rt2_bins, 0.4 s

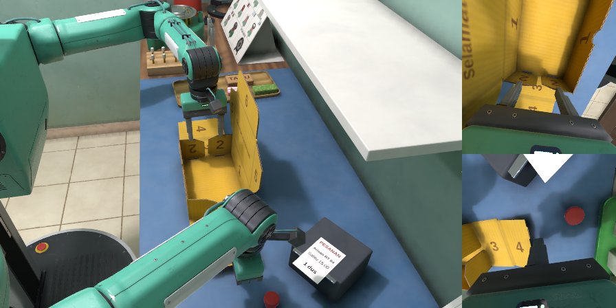R 556 -383 31, 0 17 -99, 0 -99 -17, 0. L 546 12 83, 1 1 -100, -100 -1 -1, 70. Base. Camera 448 -800 706, 16 74 -65, 98 -20 1

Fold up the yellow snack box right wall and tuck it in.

0 129 140 134 146 127 126 254 128 128 128 128 128 128 93 128 128 128
